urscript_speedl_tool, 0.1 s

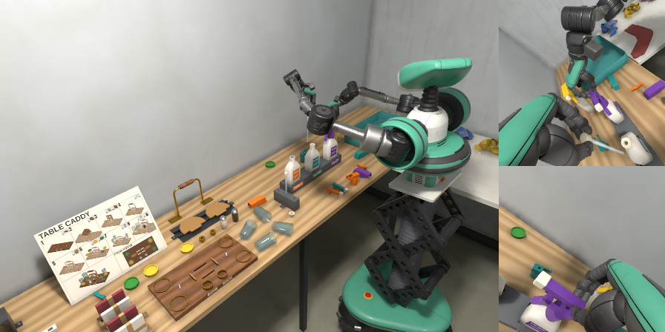R 388 825 1754, 0 100 0, -65 0 76, 9, tips 15 35 124, 23 59 125, 7 59 125, -10 43 56, -22 42 51. L 243 707 1641, 0 100 3, -74 2 -67, 7, tips 15 -33 124, 23 -55 125, 7 -55 125, -10 -43 56, -22 -42 51. Base. Camera 1100, -4 52 85, 100 7 0

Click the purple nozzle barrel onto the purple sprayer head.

speedl(in_tool([0.000, 0.000, 0.000, 0.00, 0.00, 0.00]), a=5) # right
rq_move(255) # right
set_thumb([0.000, 0.000, 0.000]) # right
set_index([0.000, 0.000, 0.000]) # right
set_middle([0.000, 0.000, 0.000]) # right
set_ring([0.000, 0.000, 0.000]) # right
set_little([0.000, 0.000, 0.000]) # right
speedl(in_tool([0.049, -0.061, 0.022, 0.00, 0.00, 0.00]), a=5) # left
rq_move(255) # left
set_thumb([0.000, 0.000, 0.000]) # left
set_index([0.000, 0.000, 0.000]) # left
set_middle([0.000, 0.000, 0.000]) # left
set_ring([0.000, 0.000, 0.000]) # left
set_little([0.000, 0.000, 0.000]) # left
set_base([0.000, 0.000, 0.00])
